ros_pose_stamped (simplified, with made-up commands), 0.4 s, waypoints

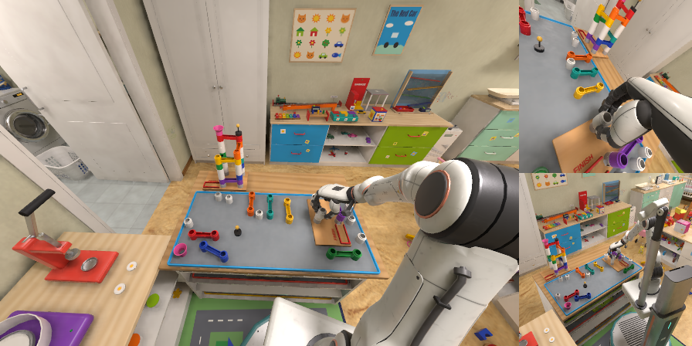R 586 61 929, -1 0 -100, 61 79 -1, 29, tips 21 42 176, 33 93 178, 9 93 177, -14 61 80, -31 60 72. Base. Camera 21 183 1633, 70 24 -68, 32 -95 0
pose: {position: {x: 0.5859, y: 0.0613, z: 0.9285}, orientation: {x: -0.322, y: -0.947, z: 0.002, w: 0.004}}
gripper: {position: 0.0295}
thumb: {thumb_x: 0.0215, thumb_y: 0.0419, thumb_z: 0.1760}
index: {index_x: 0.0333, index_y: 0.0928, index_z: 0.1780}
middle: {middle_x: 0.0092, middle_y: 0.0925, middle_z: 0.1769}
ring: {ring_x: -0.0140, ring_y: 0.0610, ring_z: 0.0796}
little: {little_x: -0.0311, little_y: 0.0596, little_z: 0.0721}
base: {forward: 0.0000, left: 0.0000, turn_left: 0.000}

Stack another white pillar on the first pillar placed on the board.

pose: {position: {x: 0.6181, y: 0.0625, z: 0.9428}, orientation: {x: -0.366, y: -0.930, z: 0.001, w: -0.004}}
gripper: {position: 0.0148}
thumb: {thumb_x: 0.0226, thumb_y: 0.0509, thumb_z: 0.1736}
index: {index_x: 0.0324, index_y: 0.0872, index_z: 0.1768}
middle: {middle_x: 0.0091, middle_y: 0.0887, middle_z: 0.1761}
ring: {ring_x: -0.0141, ring_y: 0.0614, ring_z: 0.0794}
little: {little_x: -0.0306, little_y: 0.0596, little_z: 0.0720}
base: {forward: -0.0001, left: 0.0000, turn_left: 0.000}
